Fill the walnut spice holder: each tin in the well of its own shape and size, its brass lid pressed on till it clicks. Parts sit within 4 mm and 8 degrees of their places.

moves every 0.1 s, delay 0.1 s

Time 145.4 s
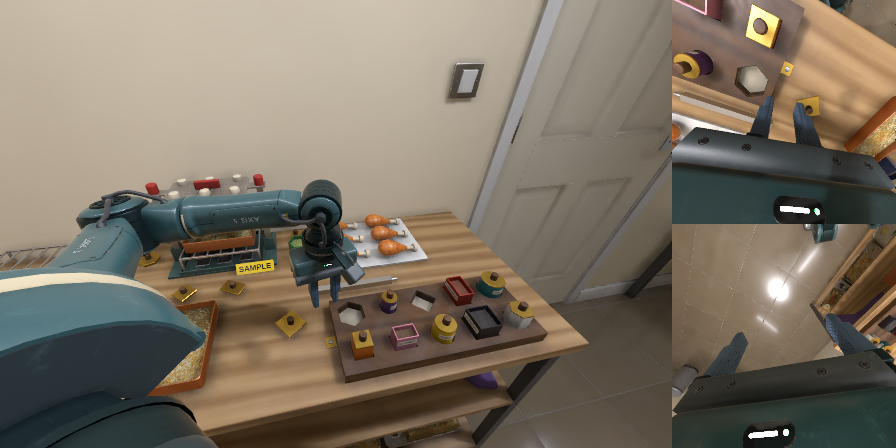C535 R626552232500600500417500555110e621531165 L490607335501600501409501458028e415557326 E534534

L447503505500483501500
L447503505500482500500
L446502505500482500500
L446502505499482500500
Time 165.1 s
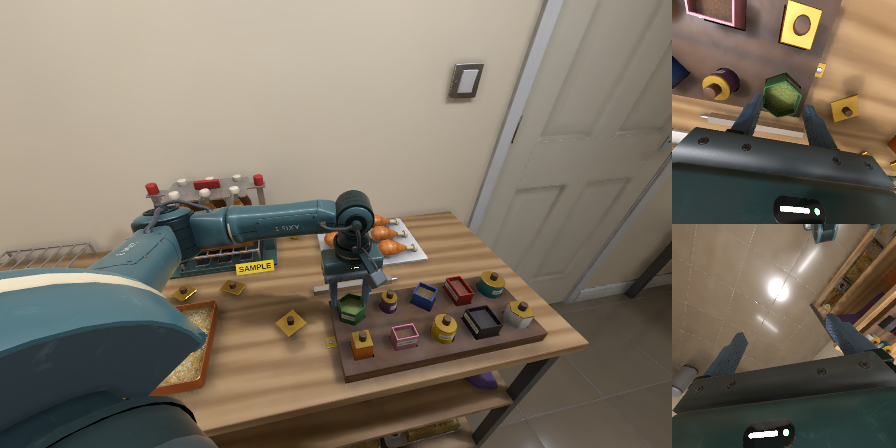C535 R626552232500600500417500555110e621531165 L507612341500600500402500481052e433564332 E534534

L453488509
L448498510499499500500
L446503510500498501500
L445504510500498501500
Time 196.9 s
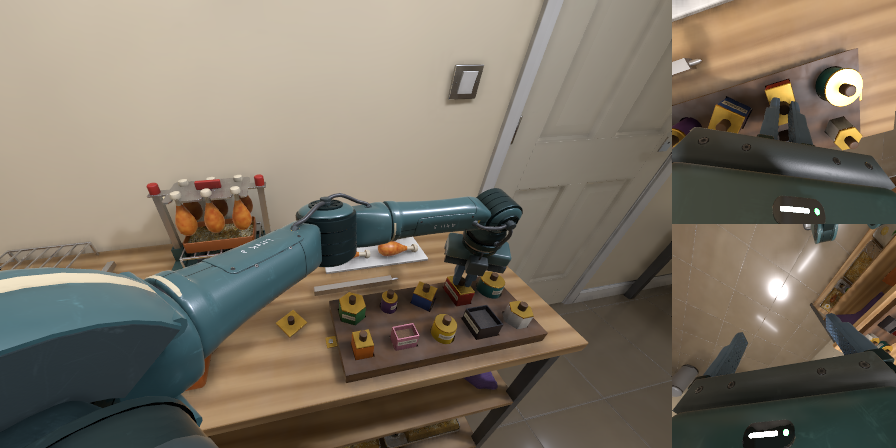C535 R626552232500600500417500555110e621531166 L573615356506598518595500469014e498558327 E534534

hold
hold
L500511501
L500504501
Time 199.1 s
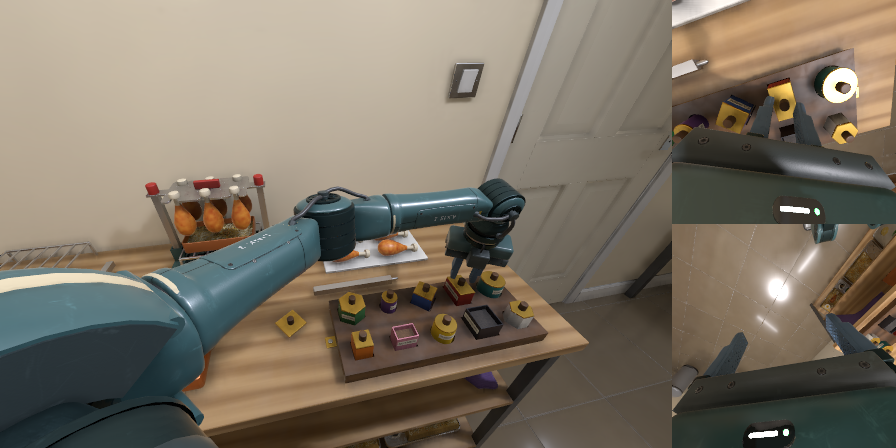C535 R626552232500600500417500555110e621531165 L572609355506599516594500467029e497556327 E534534

L479485512496515502500
L476495514496517502500
L474501515496518502500
L473502515496518503500
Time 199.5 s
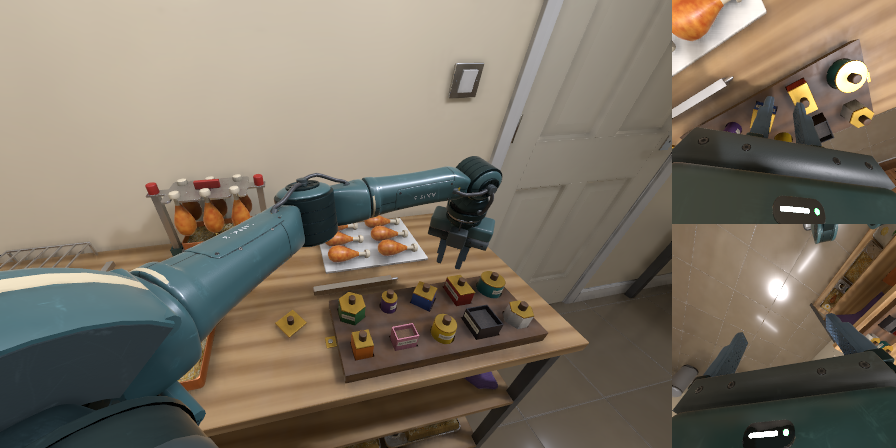C535 R626552232500600500417500555110e621531165 L563604360506599510585500447029e490553331 E534534

L474502514496518503500
L474502514496518503500
L473503515496519503500
L473503515496518504500
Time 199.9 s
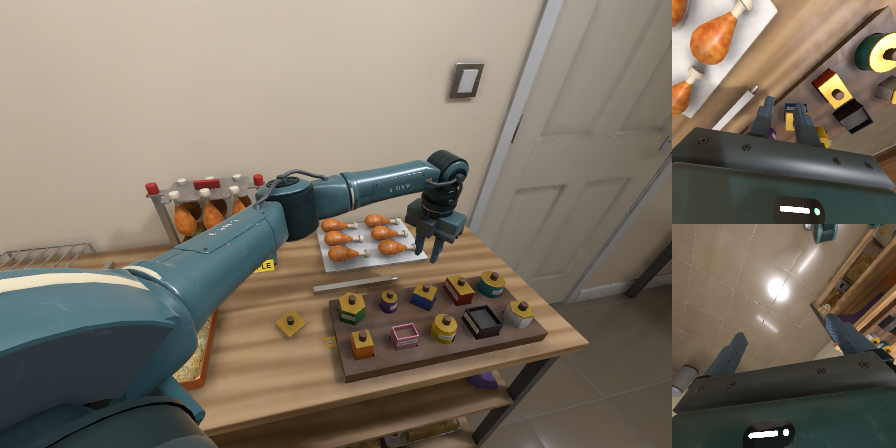C535 R626552232500600500417500555110e621531165 L551605367503600502566500424029e481553335 E534534

L474502515497518504500
L474501515498518504500
L473502516498519504500
L473502516498519504500
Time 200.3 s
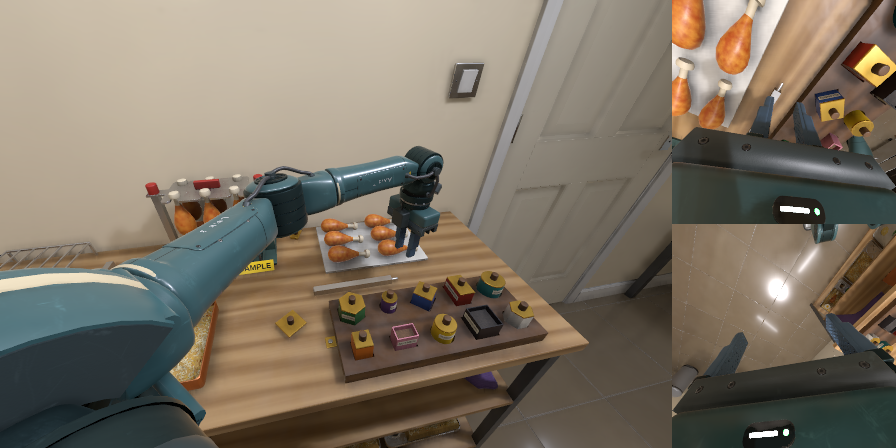C535 R626552232500600500417500555110e621531165 L539606373496600498543500410029e477552336 E534534

L473502516498518505500
L472502516498518505500
L473502516499518505500
L473501516500518504500
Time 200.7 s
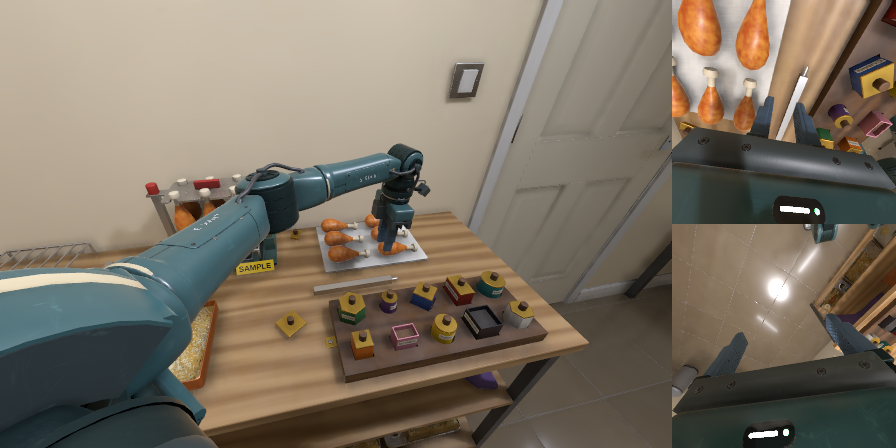C535 R626552232500600500417500555110e621531165 L528607380489599498519500402029e473552337 E534534

L473501516500519505500
L473502516500519505500
L473502517500518505500
L473502517500518505500
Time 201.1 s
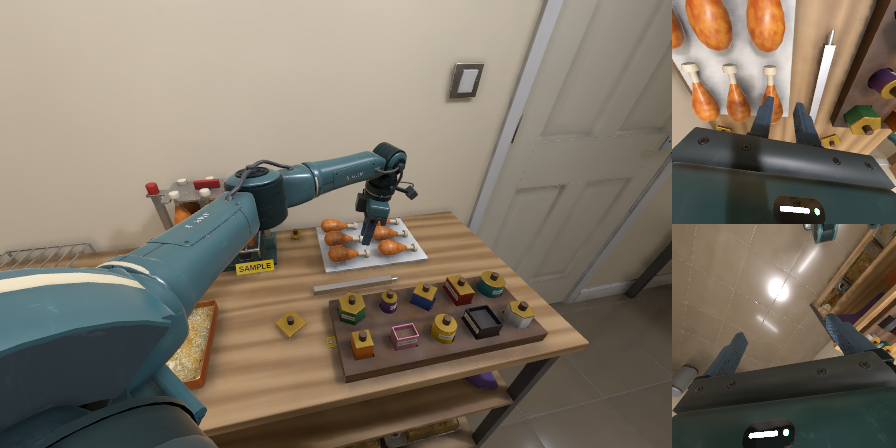C535 R626552232500600500417500555110e621531165 L516608387481598502491500400029e469551338 E534534

L473502517501518505500
L473502518501518505500
L474502518501518504500
L474502517502518504500
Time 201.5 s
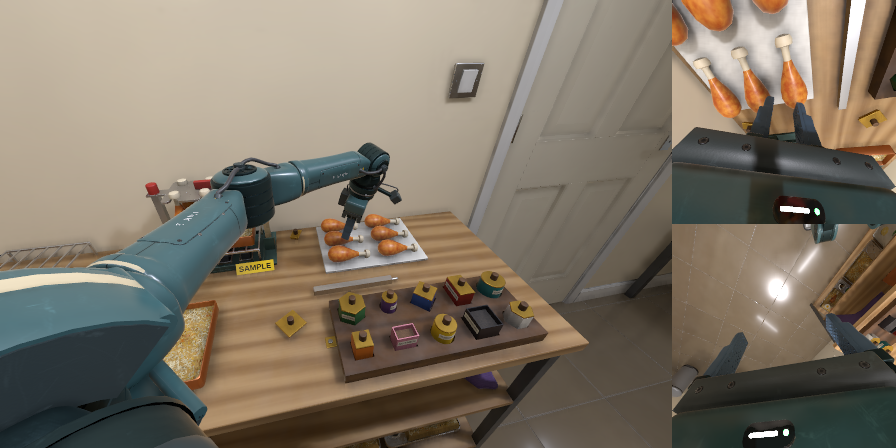C535 R626552232500600500417500555110e621531165 L507608393476597507469499405029e465550338 E534534

L474502517503519504500
L474501518503519504500
L474501518502518504500
L474501518503518504500
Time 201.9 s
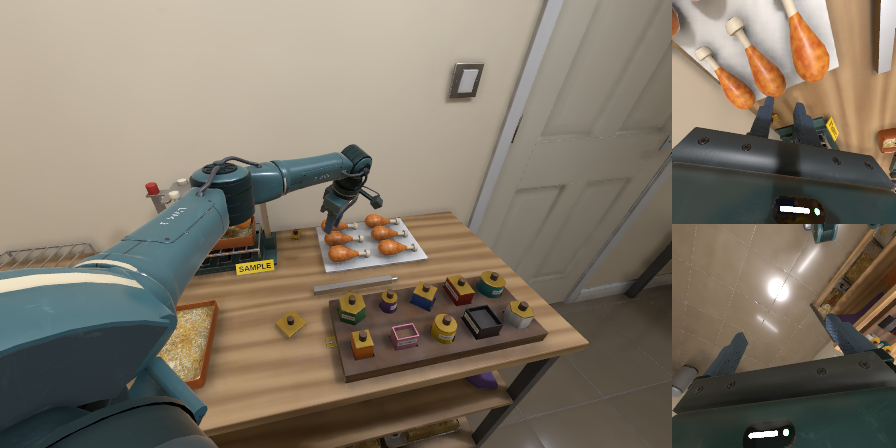C535 R626552232500600500417500555110e621531165 L494609401474595519442500419029e455550339 E534534

L474502518503518504500
L475502518503518504500
L475502518504518503500
L475502518504518503500
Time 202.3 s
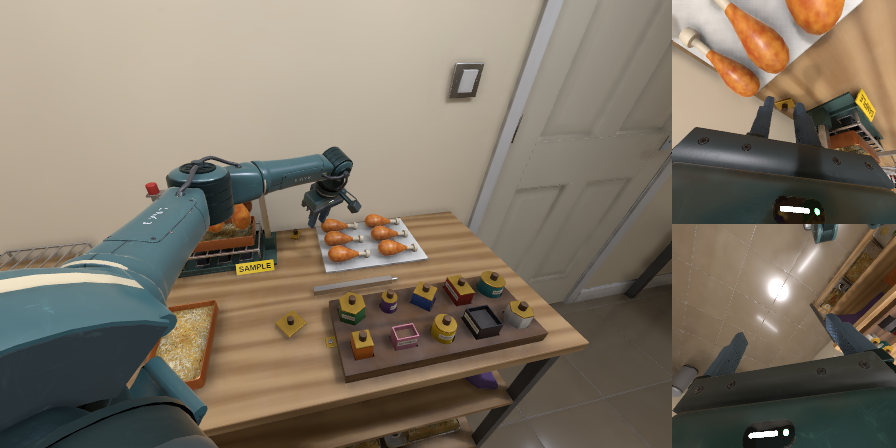C535 R626552232500600500417500555110e621531165 L483610409475592530423500437029e446549338 E534534

L474502518504518502500
L475504518504518502503
L477513519504516502500
L481523518504513502500
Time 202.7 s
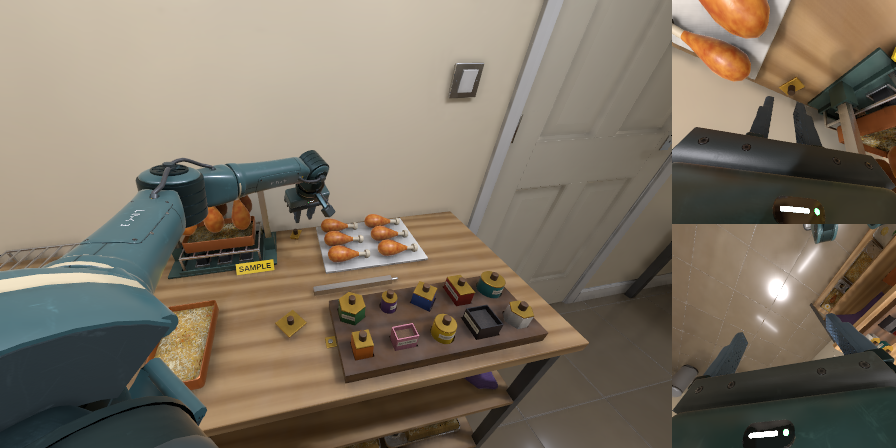C535 R626552232500600500417500555110e621531165 L473612417481589541409500458032e438550337 E534534

L487526514502508501500
L493522508501503500500
L499513504
hold
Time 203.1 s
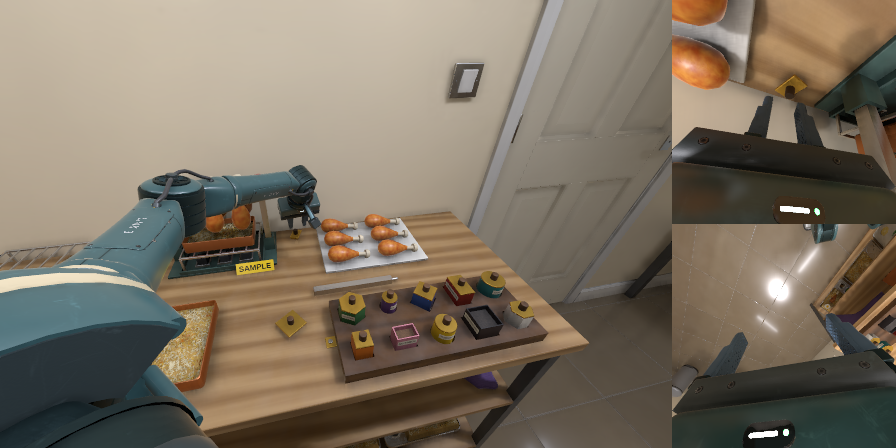C535 R626552232500600500417500555110e621531165 L470621420483588544406499465032e438554336 E534534

hold
hold
hold
L497505499500501500500
L494510498
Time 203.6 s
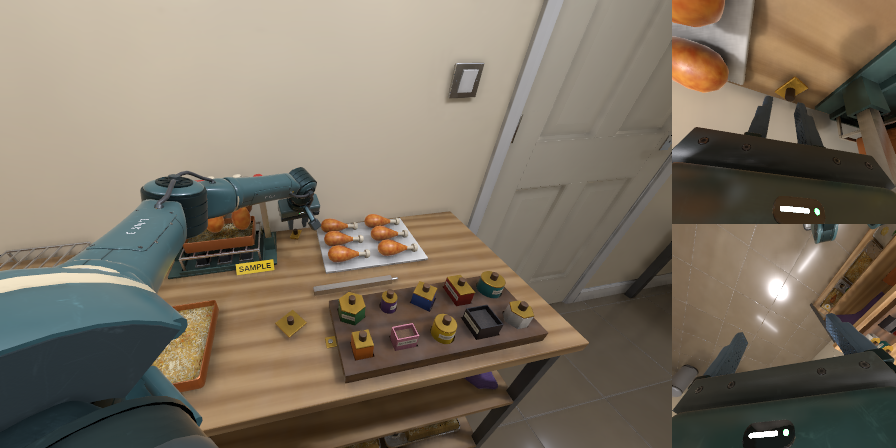C535 R626552232500600500417500555110e621531165 L469622421483588544406500465032e438554336 E534534

L494513499
L496513501
L499508502
hold
